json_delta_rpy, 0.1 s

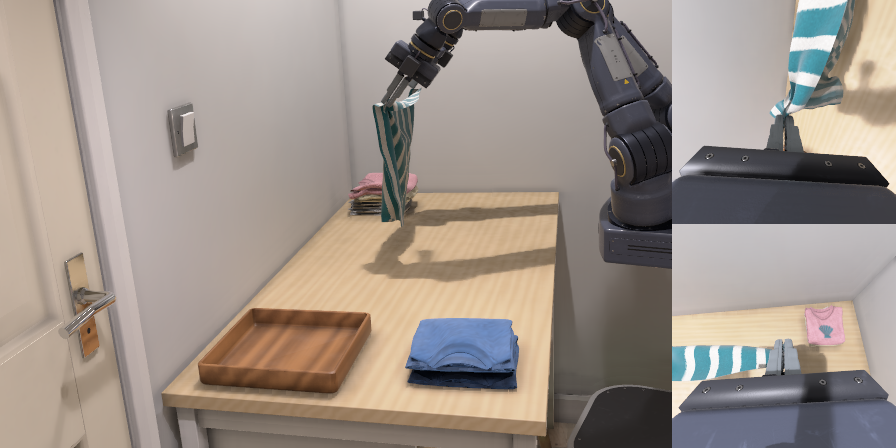R 646 80 389, 59 15 -79, 26 -97 0, 2. L 570 369 389, 59 15 -79, -76 -21 -61, 3. Base. Camera -239 1929 634, 51 -81 -28, -86 -51 -8

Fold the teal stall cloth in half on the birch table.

{"right": {"position": {"x": -8.3, "y": -2.1, "z": 0.8}, "rotation": {"roll": 0.0, "pitch": 1.0, "yaw": 0.0}}, "left": {"position": {"x": -7.9, "y": -1.4, "z": -0.3}, "rotation": {"roll": -0.7, "pitch": 0.1, "yaw": 0.9}}}
